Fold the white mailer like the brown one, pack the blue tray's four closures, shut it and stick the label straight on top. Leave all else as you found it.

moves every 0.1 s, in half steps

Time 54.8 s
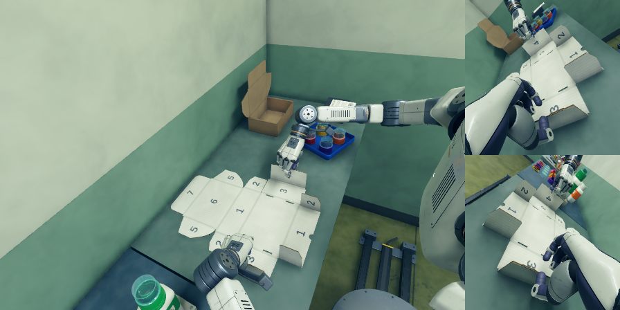C541 R536680422492599489442487420009t517531604i518567607m506543575r490540566l479539560e633639447 L491681338505599513466513407009t518468604i517433608m506456574r490460566l479461559e514633238

R483516468t501501502 L517516532t502501502
R484516473t501498503 L514516526500500500500t501504503
R487516475t500495504 L514516523t501507504
R491514485t500492504 L509514515t501509505
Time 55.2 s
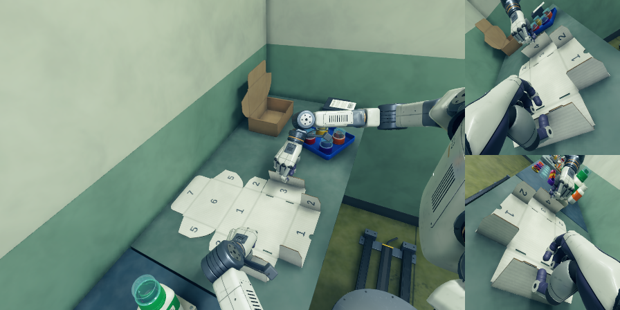C541 R533682416492599489442486420007t518533605i518567607m506543575r490540566l479539560e629641445 L494683343505599512466513407010t519470606i517433608m506456574r490460566l479461559e513636242

Rt499491505 Lt500509505
R505496510t499494502 L494494491t499505502
R513484525t499496501 L486484477
R510474544500506500500 L468474468500494500500t499501499
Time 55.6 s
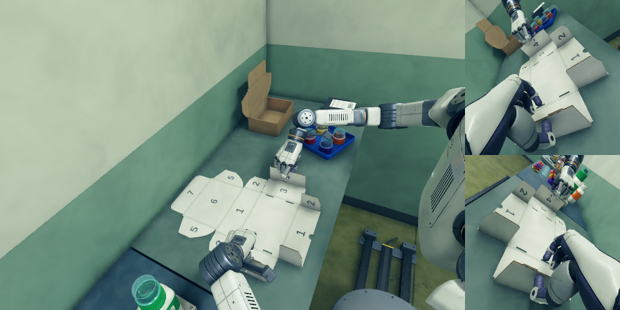C541 R534681419492599489441486420016t517524608i518567607m506543575r490540566l479539560e630641446 L492681341505599513466514407017t518477609i517433608m506456574r490460566l479461559e514635241

R496470559500514500500 L448472469500486500500t499499499
R468476565500522500500t500501499 L428476490500478500500t499499498
R442486558500526500500t500502498 L421486516500474500500t500498499
R422500540500526500500t500503498 L421498542500472500500t500498499
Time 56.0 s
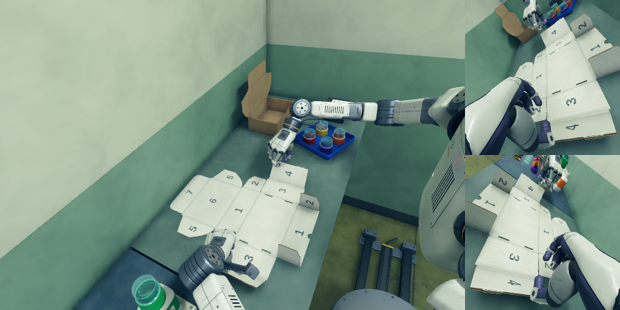C541 R526676432490599490429486431016t517524607i518567607m506543575r490540566l479539560e628638447 L477677341503599513482514403016t517476607i517433608m506456574r490460566l479461559e512633241

R413512525500524500500 L429512559500474500500e476508560
R412526515502522501500 L437526564500478500500
R418534509502520501500 L447536561500482500500
R443546504502512501500 L466546545502488501500t500499500
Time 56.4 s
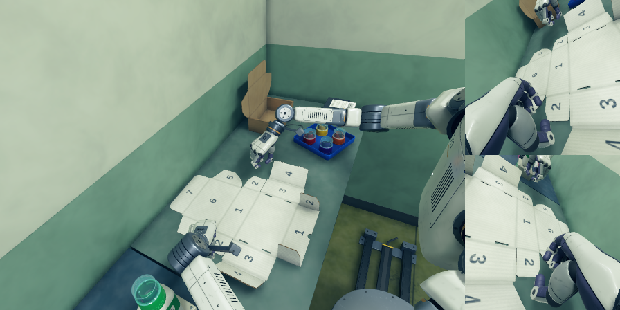C541 R509682435489599491420486442014t517526606i518567607m506543575r490540566l479539560e613641443 L465682353502599514497514401015t517474607i517433608m506456574r490460566l479461559e508635255

R468552498502506501500 L483550527501494503500
R486542496 L495542511
R495528497e493504496 L500528507
R498514499 L501514503
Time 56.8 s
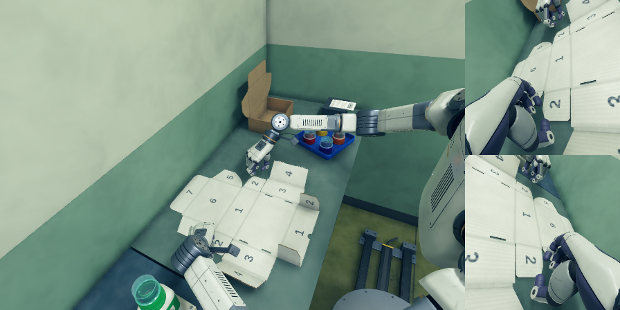C541 R506690435489599492419486443014t517526606i518567607m506543575r490540566l479539560e609643440 L463690356501599514498514401014t517474607i517433608m506456574r490460566l479461559e508639261

hold
hold
hold
R499514502 L497514501
R498526503 L496526502
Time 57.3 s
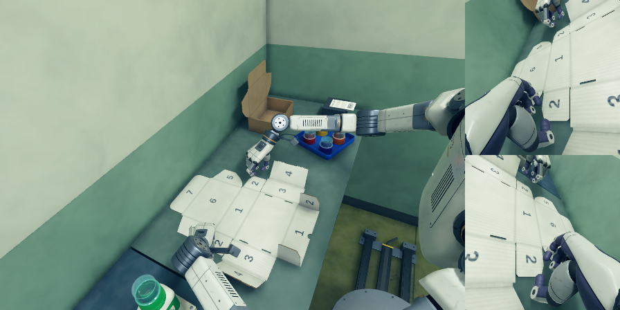C541 R506691435488599492419486443014t517526606i518567607m506543575r490540566l479539560e609643440 L463691356500599514498514401014t517474607i517433608m506456574r490460566l479461559e508640261

R498536503 L497536505
R497536505 L497536505
R498528503 L497528505
R499518502 L498516503
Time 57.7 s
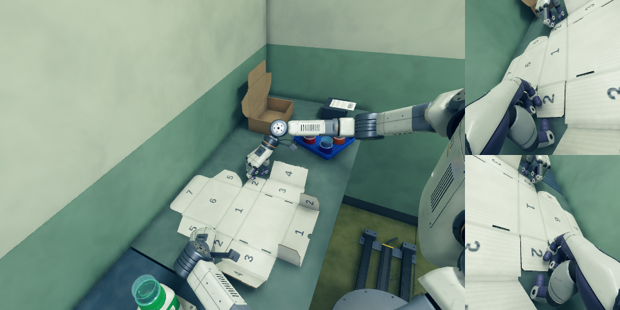C541 R505698436489599492419486443014t517526606i518567607m506543575r490540566l479539560e607645438 L463698357500599514498514401014t517474607i517433608m506456574r490460566l479461559e510642264

R497508493 L503508507
R494502487 L507504512
R491502485 L507504514
R491502487 L506502516
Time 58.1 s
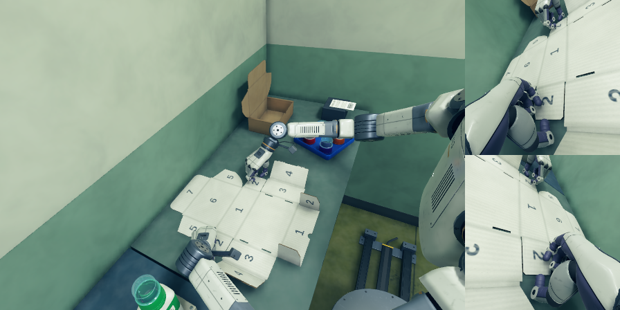C541 R504699434488599492419486443015t517525606i518567607m506543575r490540566l479539560e606645437 L463699359500599514498514401015t517474606i517433608m506456574r490460566l479461559e510643266

R493496488 L507496512
R494490491t501502500 L505490510
R494480491t502504499 L505480510t502497498
R493470488 L507470512501502498500t503497498
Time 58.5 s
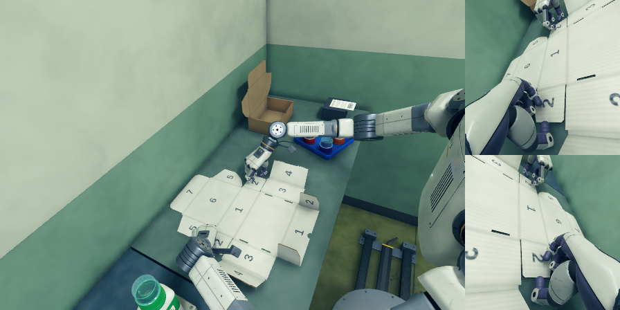C541 R504697434489599493419487443017t515523608i518567607m506543575r490540566l479539560e606645437 L463697360500599513498513401017t515476608i517433608m506456574r490460566l479461559e509642265

R493462481497494501500t503505498 L511462516501508498500t503496497
R492462476498486499500t504506497 L517462522501514498500t504495497
R486462470500482500500 L519462529500518500500
R484468466500482500500t505507497 L522468533500518500500t504494498
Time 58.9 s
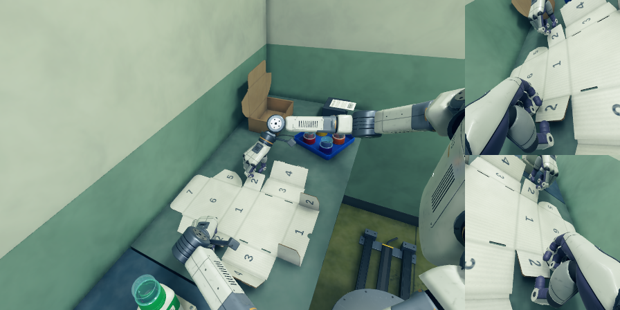C541 R503689431489599492424487437016t516524606i518567607m506543575r490540566l479539560e604642438 L465689362501599513490513401016t516476606i517433608m506456574r490460566l479461559e507639267

R489482472497488501500 L517484525501514498500t504495498
R495498485498494499500t504506499 L510500514501506498500t504495499e496494507
R497506493 Lt504497501
Rt503503502
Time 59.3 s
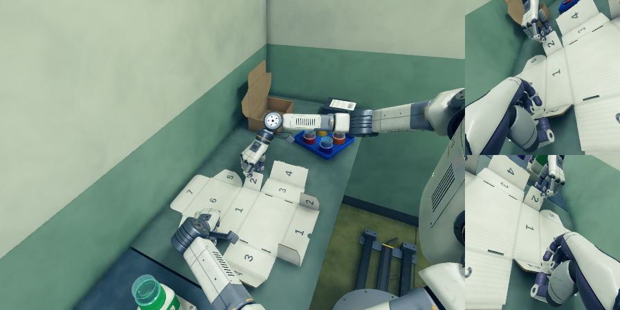C541 R501685428490599491427487433011t518529603i518567607m506543575r490540566l479539560e601641438 L467686365502599514484514402012t518472603i517433608m506456574r490460566l479461559e506637269

Lt503499503
Rt502500503
R495502485497494501500t502500504 L511502512501506498500t502500503
R489492469496486502500t501499504 L519492526504514498500t502501504
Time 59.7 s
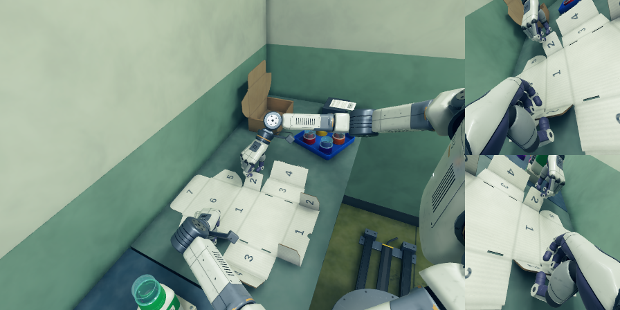C541 R501685427490599490428486432011t518529604i518567607m506543575r490540566l479539560e601641438 L467685366502599514482514403012t518471604i517433608m506456574r490460566l479461559e506637270

R482488458494480506500t501499504 L527488539507520497500t502501504
R481492452491480506500t502498504 L530492543509522496500t502502504
R480500454490484508500t501497504 L528500542512516496500t502502504
R479510455490492508500 L525510542512508496500t502503504
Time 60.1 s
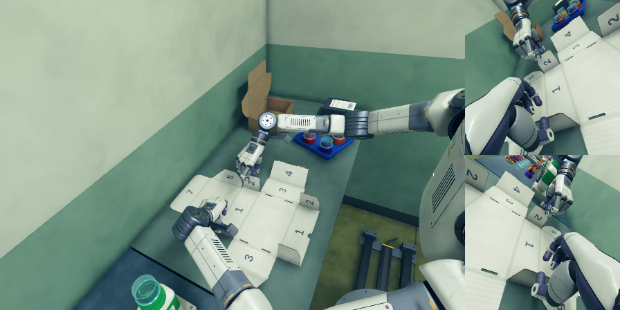C541 R497681418486598484439479424010t518530606i518567607m506543575r490540566l479539560e595641435 L473681374507598520470521407011t518470606i517433608m506456574r490460566l479461559e506638277

R480522461488498507500t501495504 L523522538512502496500t502504504
R482532465488500507500t501494504 L521532535512500496500t501506504
R483536470487500509500t500494502 L516538527512498496500t501507503
R486532474489500510500 L512540522512500496500t499508503
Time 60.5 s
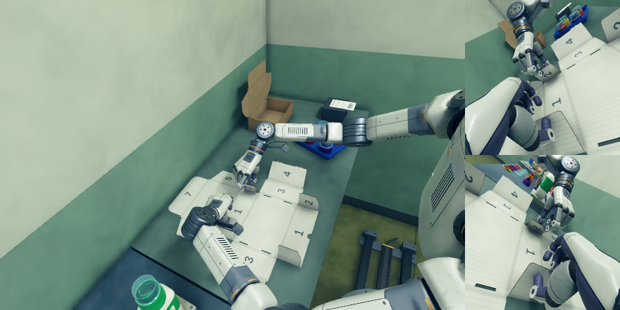C541 R493686410481595476441469425015t519525609i518567607m506543575r490540566l479539560e593645429 L477686382510595528470530409014t519474609i517433608m506456574r490460566l479461559e509643281

R490532479490500508500t499499499 L510534518512500496500t499504500
R494532487491500506500 L507530514511500498500
R495528492t499501499 L506530509t499501499
R496528495t499501499 L503526507503500499500t499500499
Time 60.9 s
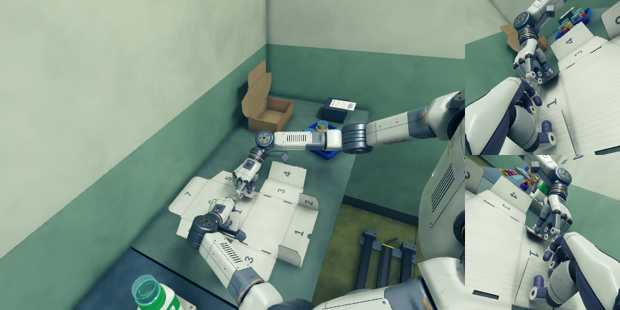C541 R491692407477593470443463427016t518524608i518567607m506543575r490540566l479539560e592648425 L479692385512593535470537412018t518477608i517433608m506456574r490460566l479461559e512647284

R496522495t499502499 L502522504t499499499
R498518496 L502518504t499498499
Rt500501499 L502512504t499498499
R498506499t500501499
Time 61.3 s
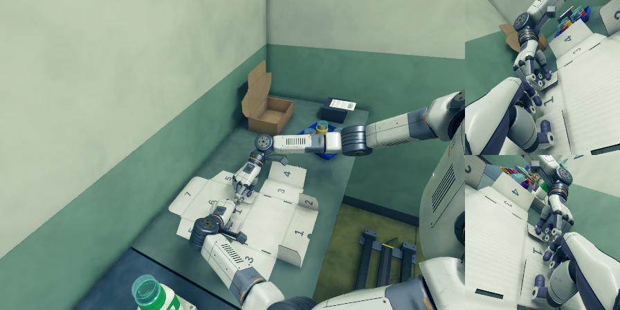C541 R491695406477593471443463427015t517525607i518567607m506543575r490540566l479539560e591649424 L479695385511593535471537412016t517476607i517433608m506456574r490460566l479461559e513647286

Lt500498499
R498506499
Rt500501500
Lt500498500
Rt501501500
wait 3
Lt500498500
hold
hold
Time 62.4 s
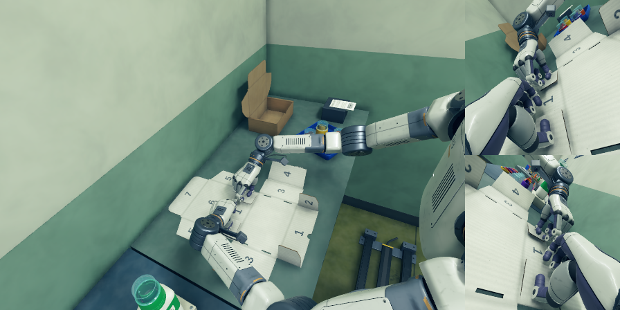C541 R491695406477593471443463427014t517526606i518567607m506543575r490540566l479539560e591649424 L479695385511593535470536412015t517474606i517433608m506456574r490460566l479461559e513647286

R501482506500500500500e508492517 L498492499t500494500i500505500
R506458516504500498500t501506498i501495498m500500498r500500498l500500499 L495474492498500499500t500495500
R519434538511500490500t501512496i502489496m500500497r500500497l501500497 L489452481492500502500i501505500
R534426548519500486500t502518492i503484492m501500497r500500497 L484440469485500505500i501505500e469460466
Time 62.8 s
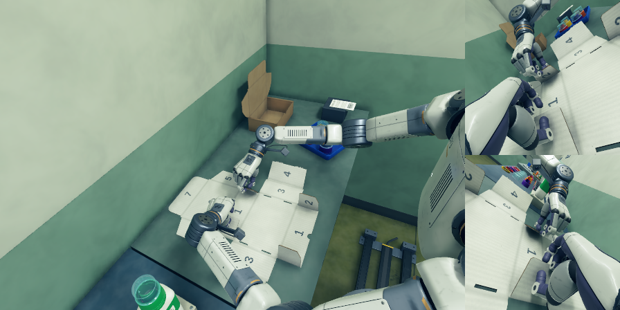C541 R494685412482595477441470425002t518535604i519560605m506543572r490540564l479539558e594645429 L478688382510595531470532410008t517469606i518437608m506456574r490460566l479461559e511646283

R552430541521500490500t501512495i501489495m501500497r500500497l501501497 L478440457482500505500t501499500i501505500
R573448520520496494500t499492504i498508505m500500502r500500502l500500502 L481448452480500506500t500498500i500505500
R591462494519494500500t499488505r500500502l500500502 L500462460477500507500t500497500i500505500
R598470473518494505500 L525476476476500508500t500496500i500505500
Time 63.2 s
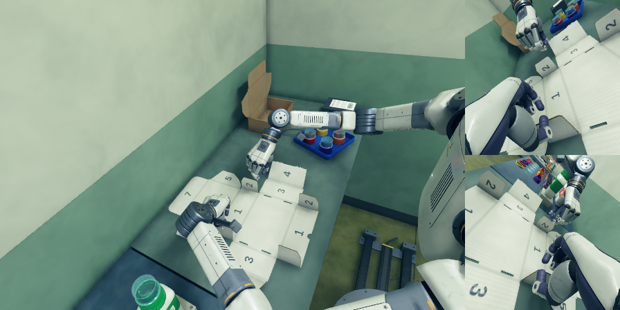C541 R510675414484598491442484420006t518532605i518563607m506543573r490540565l479539559e607641440 L476679373505599516469517406002t517467607i518443608m506456574r490460566l479461559e505637275

R601480458517492506500r500500501l500500501 L550494489476500508500t500496500i501505500
R599486452516492508500 L562506497477500507500t500497500i501505500
R597496445516492508500 L566520504482502505500t500497500
R595504440517492506500 L566532511489502502500t500497500i500502499
